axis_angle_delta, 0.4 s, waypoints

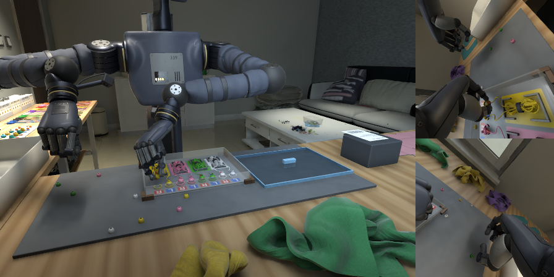R 504 -282 105, 0 0 -100, 100 0 0, 11, tips 17 29 106, 17 66 108, 6 43 74, -10 40 66, -21 39 60. L 496 -105 39, 32 12 -94, -41 91 -3, 3, tips 15 -33 125, 16 -58 126, 6 -44 69, -10 -41 61, -22 -40 55. Base. Camera 1110 -147 324, -91 28 -30, 29 96 -2

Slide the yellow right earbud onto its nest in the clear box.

right position: 0.1 0.1 0.0; rotation: -0.43 0.10 -0.90 0.4; gripper: 1.2; thumb: 0.0 0.0 0.0; index: -0.1 0.1 0.1; middle: 0.0 0.0 0.0; ring: 0.0 0.0 -0.1; little: 0.0 0.0 0.0
left position: -0.2 0.7 -0.9; rotation: 0.22 -0.68 -0.70 27.0; gripper: 0.0; thumb: 0.0 -0.5 -0.2; index: 0.1 0.5 -0.1; middle: 0.0 0.0 0.1; ring: 0.0 0.0 0.1; little: 0.0 0.0 0.0
base: 0.0 0.0 0.0
